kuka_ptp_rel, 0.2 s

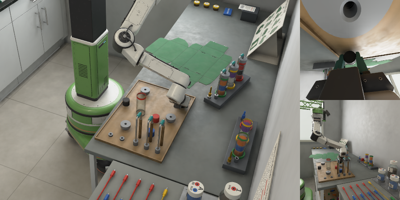R joints 104 65 -117 99 101 -70 82, 582 -233 831, 1 63 -77, -100 1 0, 36. Torso joints 549. Base. Camera 932 -1696 2121, -26 71 -65, 92 38 6

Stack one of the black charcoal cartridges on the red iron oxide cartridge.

GRIP(28.4)
